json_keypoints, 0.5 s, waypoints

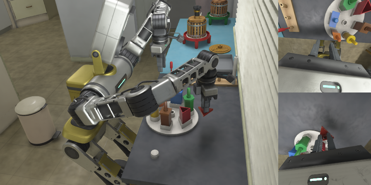R 477 -23 121, 0 1 -100, 46 -89 0, 16. L 260 122 202, 0 -1 -100, -4 -100 1, 32. Base. Camera 586 -871 765, -34 76 -55, 93 35 -10
{"right": {"points": [476.7, -24.1, 240.6, 468.4, -7.4, 120.7, 485.1, -39.6, 120.5]}, "left": {"points": [260.1, 122.5, 322.3, 259.2, 96.1, 202.5, 261.5, 147.6, 202.2]}, "base": [0.0, 0.0, 0.000]}

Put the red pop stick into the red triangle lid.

{"right": {"points": [412.1, -21.8, 268.9, 405.5, -10.0, 148.8, 418.8, -35.4, 149.0]}, "left": {"points": [253.4, 241.4, 310.4, 252.7, 215.8, 190.4, 254.8, 267.3, 190.4]}, "base": [-0.6, -0.1, 0.000]}
